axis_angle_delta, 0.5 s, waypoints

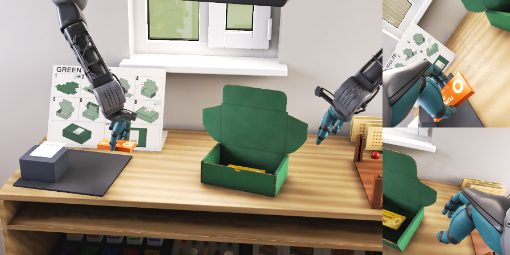R -53 -278 204, 3 37 -93, 100 -7 0, 40, tips 15 20 124, 24 74 125, 6 74 125, -10 40 66. L -159 329 139, -1 24 -97, -100 -3 0, 49, tips 14 -14 124, 23 -78 125, 6 -78 125, -10 -42 56. Base. Camera -1631 -410 867, 88 30 -38, 32 -95 1

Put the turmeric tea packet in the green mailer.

right position: 0.0 0.0 0.0; gripper: 4.0; thumb: 0.0 0.0 0.0; middle: 0.0 0.0 0.0; ring: 0.0 0.0 0.0
left position: 11.2 -15.4 -0.6; rotation: 0.02 -0.17 -0.99 3.0; gripper: 3.4; thumb: 0.4 -4.1 -1.3; index: -0.2 2.2 -0.5; middle: -0.1 2.0 -0.7; ring: 0.0 0.0 0.0
base: 0.0 0.0 0.0
